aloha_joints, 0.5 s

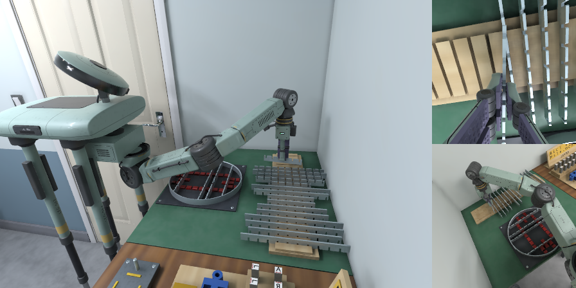R joints 15 111 -77 58 -79 111 -125, 812 165 961, 1 0 -100, -14 -99 0, 3. Torso joints 518. Base. Camera 801 -770 1444, -26 87 -41, 97 25 -7
[0.267, 1.930, -1.350, 1.010, -1.374, 1.935, -2.182, 0.03, 0.518, 0.000, 0.000, 0.000]

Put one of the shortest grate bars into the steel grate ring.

[0.561, 1.945, -1.262, 1.434, -1.228, 1.910, -1.473, 0.00, 0.518, 0.000, 0.000, 0.000]
